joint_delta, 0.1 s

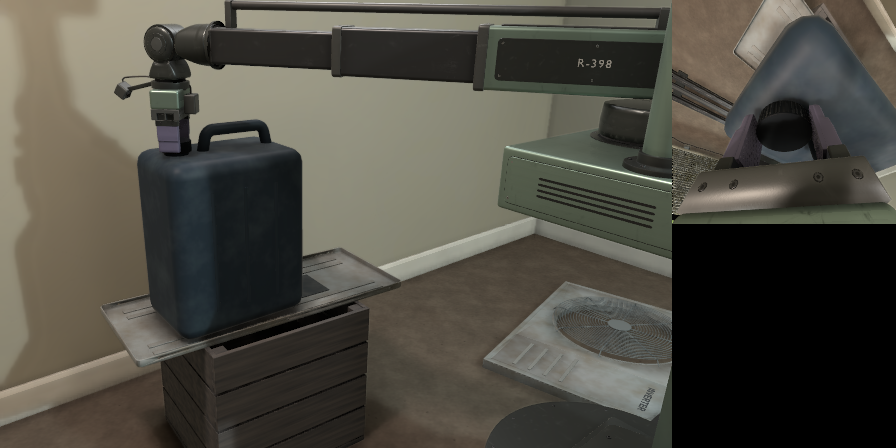R joints -33 209 209 0 -90 164, 737 442 762, 1 0 -100, 76 -65 0, 56. Torso joints 473. Camera -337 917 1006, 73 -60 -34, -63 -78 2

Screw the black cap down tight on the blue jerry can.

R503500500504497497515 T499
